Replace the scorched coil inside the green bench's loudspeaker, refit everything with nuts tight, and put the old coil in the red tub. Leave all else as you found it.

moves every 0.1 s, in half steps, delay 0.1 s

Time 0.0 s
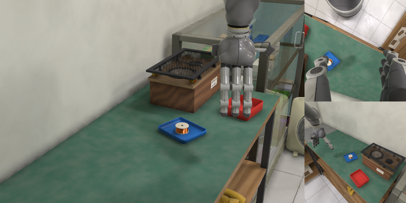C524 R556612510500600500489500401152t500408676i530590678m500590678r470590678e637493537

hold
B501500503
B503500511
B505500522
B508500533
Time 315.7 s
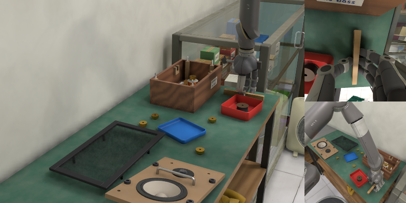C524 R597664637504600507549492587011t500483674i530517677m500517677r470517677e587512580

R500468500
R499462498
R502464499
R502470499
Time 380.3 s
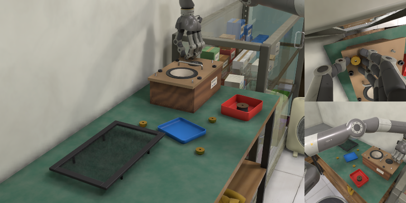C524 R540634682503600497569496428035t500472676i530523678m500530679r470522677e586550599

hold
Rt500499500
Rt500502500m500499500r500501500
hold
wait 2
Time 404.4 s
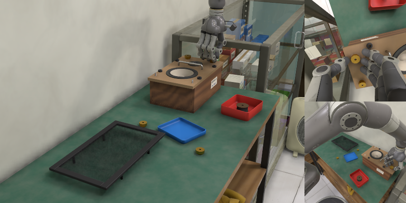C524 R567631667498600497432497427033t500471676i530527678m500527678r470527678e628513607

hold
R500502500
hold
R500500500500500500500
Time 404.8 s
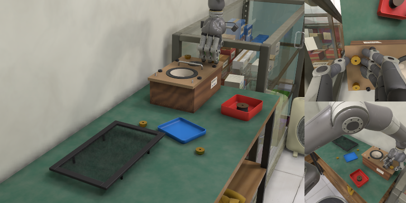C524 R567633667498600497444497417033t500471676i530527678m500527678r470527678e628515608

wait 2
Rt500505500i500492500m500495500r500495500
Ri500491500
Rt500505500i500496500m500499500r500495500
Rt500505500i500496500r500495500
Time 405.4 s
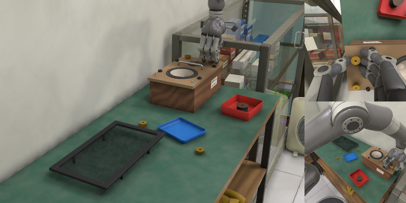C524 R567633667498600497444496417027t500474676i530520678m500525679r470523678e628515608

Rt500500499r500495500
Rt500503499i500499500m500496499r500499500
Rt500506498i500498499m500493498r500499499
Rt500510497i500497499m500492498r500498499
R502500499500524500500t500510497i500496499
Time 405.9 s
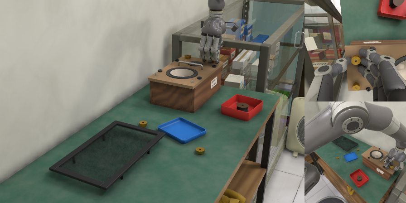C524 R567633667498600497444496417026t500476676i530518678m500526678r470519678e628515608

R501500497500564500500t500510497m500491498r500497499e494490494
R500500496500592500500i500497499
R500500496500600500500m500490498
R498500496500602500500
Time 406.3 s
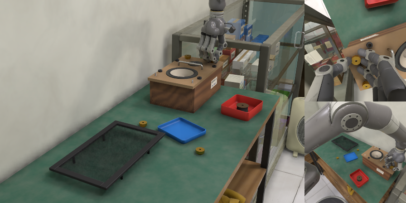C524 R567633667497600498415496447025t500478675i530515677m500526678r470517677e627513607

R498500496500602500500t500509497r500499500
R498500496500602500500
R496500497500600500500
R496500497500602500500e473490483
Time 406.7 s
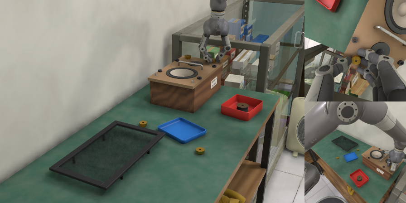C524 R567633666496600501402496522025t500478676i530514676m500526679r470516677e622509602

R496500497500604500500
R496500500500604500500
R496500500500606500500
R496500500500606500500
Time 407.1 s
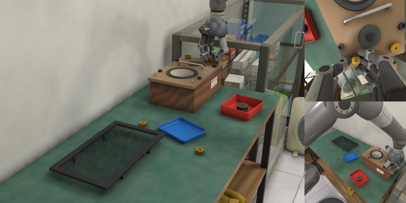C524 R567633666498600503446497584025t500478676i530514676m500526679r470515677e615507598

R496500502502606499500
R496500502501606497500
R496500502500606500500e465510485
R497500504500606500500
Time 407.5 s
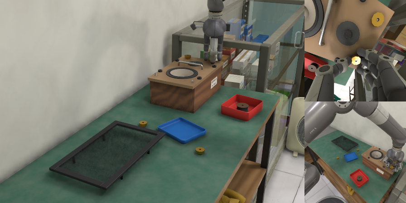C524 R567633666501600503524497597025t500478676i530514676m500526679r470515677e606507593

R497500504500606500500
R497500504500606500500
R500500504500608500500
R502500504500606500500m500489497
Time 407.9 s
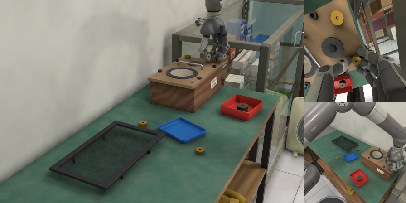C524 R566633666503600501587497549025t500478676i530514676m500526679r470515677e598510590

R502500504502606499500e474516489
R502500504501606497500
R504500503500606500500
R504500503500606500500
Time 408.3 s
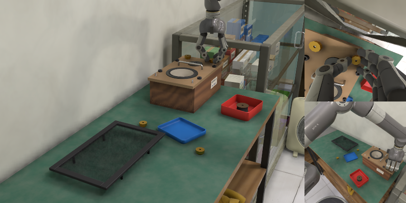C524 R566633666503600499595497470025t500478676i530514676m500526679r470515677e592514587

R503500501500606500500
R503500501500596500500
R502500499500556500500
R502500499500518500500
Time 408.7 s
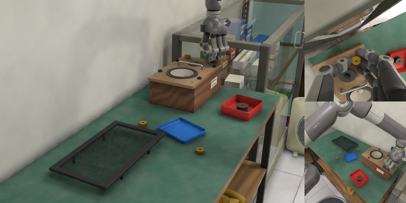C524 R566633667501600497547497412025t500478676i530514676m500526679r470515677e586518584

hold
hold
Rt500507498m500492498
R502496499500498500500t500502499m500498499
R502492499500484500500t500499500i500501500m500501500r500501500
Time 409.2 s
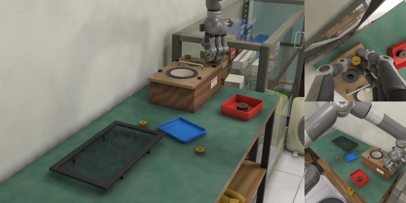C524 R566633667501600497540497408025t500478676i530514676m500526679r470515677e585518584

R502488499500466500500t500498500i500503500m500502500r500503500
R499490498500434500500t500497500i500504500m500504500r500504500
R498496496500404500500t500495500i500508501m500505500r500508501
R499500498500392500500t500495500i500509501m500501499r500508501e531478515
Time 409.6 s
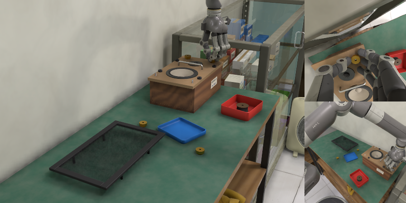C524 R566631667502600497564497423029t500476676i530516676m500528679r470518677e588516584

R499500498500392500500i500508501m500498499r500507501
R499500498500392500500i500506501
R499498498500392500500
R499500498500390500500
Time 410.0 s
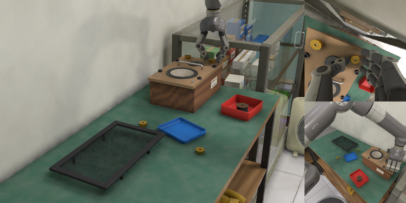C524 R566632666503600500600497494034t500471676i530525677m500528678r470525678e594512587

R501500497500390500500m500499500
R502500499500392500500
R502498499500392500500r500501500e543486520
R502498499498392501500
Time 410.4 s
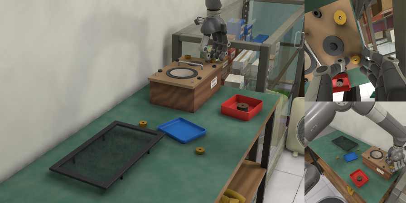C524 R566632666503600503571496570033t500471676i530526678m500527678r470526678e601508590

R504500498498392501500
R502500499500392500500
R502500499500392500500
R503500501500394500500
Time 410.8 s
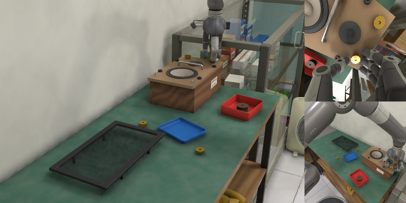C524 R566632666500600504496496600033t500471676i530526678m500527678r470527678e610506594

R503500501498396501500
R501500502498396501500
R501500502500396500500
R501500502500396500500
